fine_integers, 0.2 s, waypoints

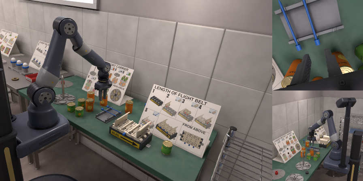R 435 -88 115, 0 -1 -100, -100 1 0, 30. Base. Camera -426 -869 693, 79 48 -39, 56 -82 11
43470,-8773,11511,22030,-22281,54,2972,0,0,0

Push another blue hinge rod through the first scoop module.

43430,-8742,10790,22093,-22278,61,2972,6,-5,0
